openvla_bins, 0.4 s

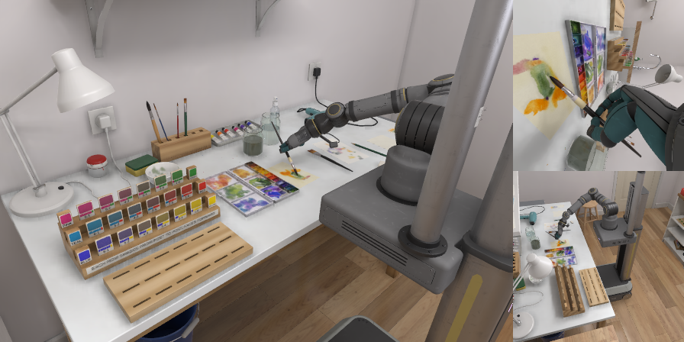R 93 -69 1269, -47 35 81, -76 30 -57, 0, tips 15 29 90, 15 46 92, 5 37 54. Base. Camera 634, 2 -87 -49

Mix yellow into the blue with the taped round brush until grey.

77 113 115 145 122 140 0 128 128 128 128 128 128 128 128 128 128 128 128
